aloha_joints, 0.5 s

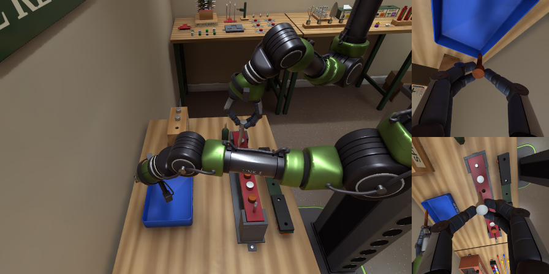R joints -35 -5 127 -27 -91 -144, 414 -54 252, 1 0 -100, -99 16 -1, 11, tips 0 -14 144, 12 15 146, -12 12 145. L joints -10 16 76 -1 -40 -129, 681 43 147, 26 -54 -80, 90 44 -1, 12, tips 0 14 145, 12 -16 146, -12 -15 146. Torso joints 809. Base. Camera 513 455 684, 2 -72 -69, -100 1 -3
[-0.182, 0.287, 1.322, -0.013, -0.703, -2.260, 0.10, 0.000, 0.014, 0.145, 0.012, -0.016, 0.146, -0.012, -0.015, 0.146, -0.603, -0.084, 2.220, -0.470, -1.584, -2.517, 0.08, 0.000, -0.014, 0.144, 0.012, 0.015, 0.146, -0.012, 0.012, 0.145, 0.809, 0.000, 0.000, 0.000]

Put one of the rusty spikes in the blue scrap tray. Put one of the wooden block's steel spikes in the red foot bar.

[-0.178, 0.283, 1.295, -0.004, -0.662, -2.253, 0.00, 0.000, 0.004, 0.141, 0.012, -0.007, 0.143, -0.012, -0.007, 0.143, -0.618, -0.094, 2.231, -0.472, -1.594, -2.506, 0.00, 0.000, 0.002, 0.137, 0.012, -0.001, 0.139, -0.012, 0.000, 0.140, 0.809, 0.000, 0.000, 0.001]
